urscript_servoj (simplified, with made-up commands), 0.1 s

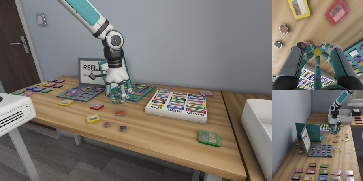R joints 42 19 119 0 42 -20, 397 -305 55, 0 -1 -100, 93 -37 0, 27, tips 0 -22 147, 20 -6 147, 12 17 147, -12 18 147, -20 -6 147. Torso joints 531. Base. Camera -115 -586 333, 86 33 -38, 34 -94 -4
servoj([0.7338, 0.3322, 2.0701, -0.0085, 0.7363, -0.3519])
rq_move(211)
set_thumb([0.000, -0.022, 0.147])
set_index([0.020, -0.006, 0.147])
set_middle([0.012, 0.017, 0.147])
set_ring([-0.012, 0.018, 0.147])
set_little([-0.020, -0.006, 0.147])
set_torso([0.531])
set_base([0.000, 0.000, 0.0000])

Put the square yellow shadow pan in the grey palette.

servoj([0.6040, 0.2892, 2.1333, 0.0092, 0.7173, -0.3050])
rq_move(235)
set_thumb([0.000, -0.017, 0.145])
set_index([0.014, -0.005, 0.144])
set_middle([0.008, 0.011, 0.144])
set_ring([-0.010, 0.011, 0.144])
set_little([-0.012, -0.004, 0.144])
set_base([0.000, 0.000, 0.0001])
